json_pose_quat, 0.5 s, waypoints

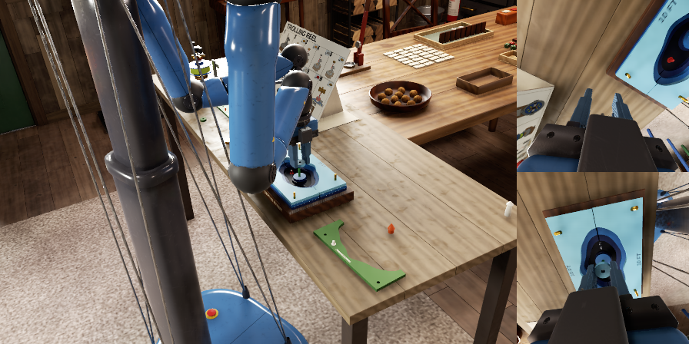R 280 -133 104, 0 0 -100, -94 35 0, 27. L 430 2 103, 0 0 -100, -100 -1 0, 39. Base. Camera -600 -900 830, 57 61 -54, 69 -72 -8
{"right": {"position": [0.280, -0.133, 0.104], "rotation": [0.000, -0.571, 0.821, 0.001], "gripper": 0.027}, "left": {"position": [0.430, 0.002, 0.103], "rotation": [0.002, 0.711, -0.703, 0.000], "gripper": 0.039}, "base": [0.000, 0.000, 0.000]}

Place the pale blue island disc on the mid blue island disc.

{"right": {"position": [0.283, -0.127, 0.086], "gripper": 0.000}, "left": {"position": [0.430, 0.001, 0.104]}, "base": [0.000, 0.000, 0.001]}
